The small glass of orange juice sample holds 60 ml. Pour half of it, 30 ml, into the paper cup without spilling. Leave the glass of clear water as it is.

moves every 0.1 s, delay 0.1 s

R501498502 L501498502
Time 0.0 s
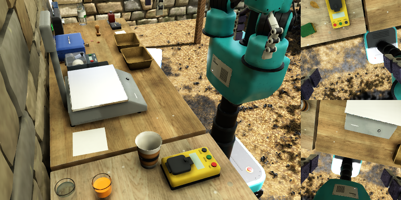C536 R502569485500600500468500595116e578496561 L569574412500600500468500595116e626495502

L498500500
L492502498500500501500
R501499501 L481507493499501502500
L468513487499502503495
L455519482499502504500
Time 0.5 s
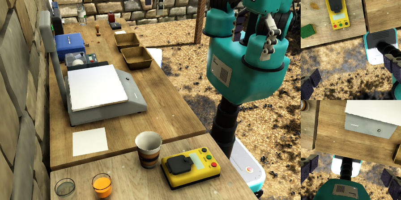C536 R502569485500600500468500595116e578496561 L567575411499600500468500595116e625495500

L446523478499502505495
L441526476498503506500
L439527475498503506494
L439528476498503506500
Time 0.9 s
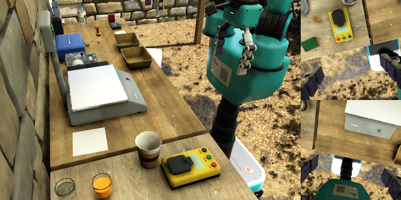C536 R502569485500600500468500595116e577496561 L549583403494600499471500596104e615494484

L439529475498503506494
L439530476498503507500
L439531475498503507495
L440531476499503507500
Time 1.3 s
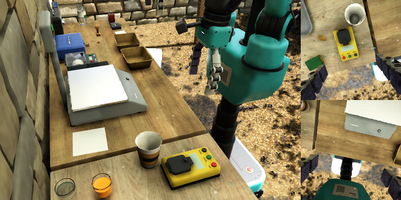C536 R502569485500600500468500595116e578496561 L532592396489599498474500597095e605497474

L441532476499503506496
L441533476498503506500
L441535477498503506500
L442536477498503507500
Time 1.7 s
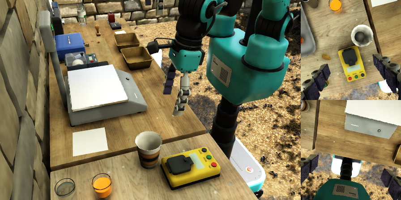C536 R502569485500600500468500595116e578496561 L513603387483598497477499597087e592503461

L443537478498503507500
L445539478498502507500
L446541479498502506497
L447543480498503506500
